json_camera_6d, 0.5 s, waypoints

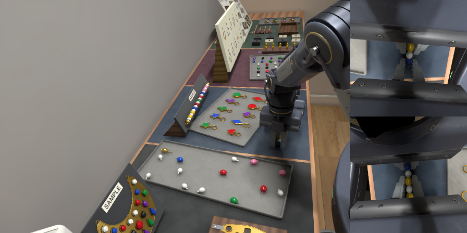R 344 62 910, -15 99 3, -87 -15 46, 15. L 326 86 883, 14 83 54, 87 15 -46, 15. Base. Camera 1440, -14 -84 -53
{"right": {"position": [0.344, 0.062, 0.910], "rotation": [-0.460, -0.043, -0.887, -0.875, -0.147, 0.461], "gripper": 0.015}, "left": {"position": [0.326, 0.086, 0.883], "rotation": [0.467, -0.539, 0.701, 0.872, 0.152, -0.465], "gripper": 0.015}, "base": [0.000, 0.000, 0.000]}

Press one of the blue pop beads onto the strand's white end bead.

{"right": {"position": [0.344, 0.063, 0.910], "rotation": [-0.461, -0.044, -0.886, -0.874, -0.149, 0.462], "gripper": 0.000}, "left": {"position": [0.326, 0.085, 0.883], "rotation": [0.466, -0.542, 0.699, 0.872, 0.151, -0.465], "gripper": 0.030}, "base": [0.000, 0.000, 0.000]}
